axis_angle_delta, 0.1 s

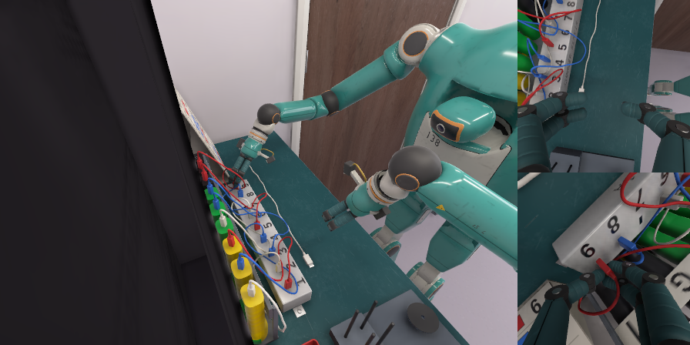R 598 -346 69, 66 18 -73, 43 70 57, 0, tips 0 -7 143, 12 15 147, -12 5 143. L 463 -16 151, 4 -43 -90, -100 0 -4, 42, tips 0 30 129, 12 -29 131, -12 -29 130. Base. Camera 808 253 633, -34 -68 -65, -88 48 -4

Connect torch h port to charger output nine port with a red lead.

right position: -0.1 -0.1 -0.1; rotation: -0.22 0.95 -0.24 0.1; gripper: 3.0; thumb: 0.0 -1.7 0.3; index: 0.0 0.7 0.0; middle: 0.0 1.9 0.4
left position: -0.1 0.0 0.0; rotation: -0.22 0.96 -0.19 0.1; gripper: 4.4; thumb: 0.0 0.1 0.0; index: 0.0 -0.1 0.0; middle: 0.0 -0.1 0.0
base: 0.0 0.0 0.0
